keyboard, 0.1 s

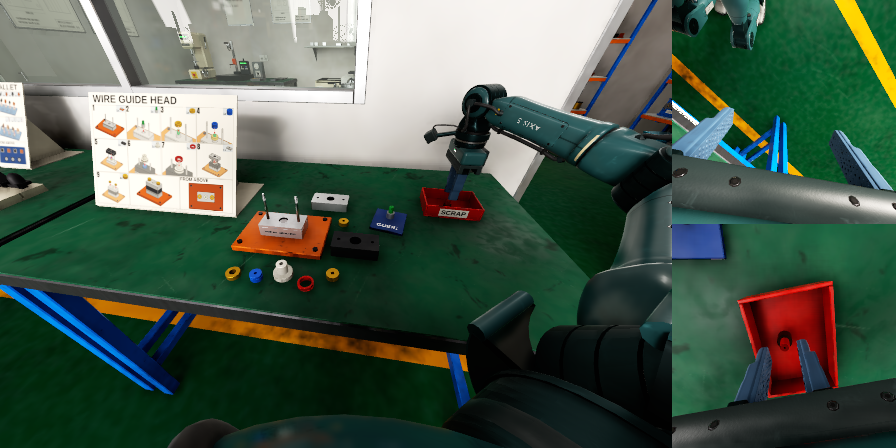R 302 284 518, 0 100 0, 14 0 99, 30. L -452 104 -61, 0 100 0, -88 0 -47, 110. Base. Head -28 37. Camera 344, 0 60 80, 100 0 0

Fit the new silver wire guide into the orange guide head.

R> a16 r6 s5
